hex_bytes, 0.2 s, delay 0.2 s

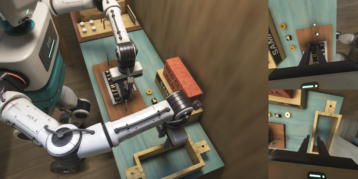R 133 717 272, 0 100 0, 35 0 -94, 33. L -17 768 525, 0 100 1, -93 0 -36, 26. Base. Camera 845, 2 82 57, 100 -3 0

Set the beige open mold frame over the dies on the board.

8018148CE800800800BD88027F78127347E7804FF6800800800
